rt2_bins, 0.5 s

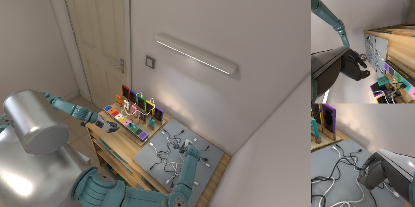R 563 -428 888, 1 29 -96, 100 -6 0, 0, tips 18 37 106, 19 54 108, 7 45 63. L 424 -29 1018, 75 -31 -59, 39 92 0, 4, tips 15 -32 124, 16 -57 126, 6 -44 74. Base. Camera -29 -446 1843, 65 26 -71, 46 -88 9

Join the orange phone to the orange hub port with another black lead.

0 123 128 187 129 125 164 255 128 128 128 128 128 128 128 128 128 123 116 120 120 116 120 255 129 125 127 129 131 126 128 128 128 128 128 128
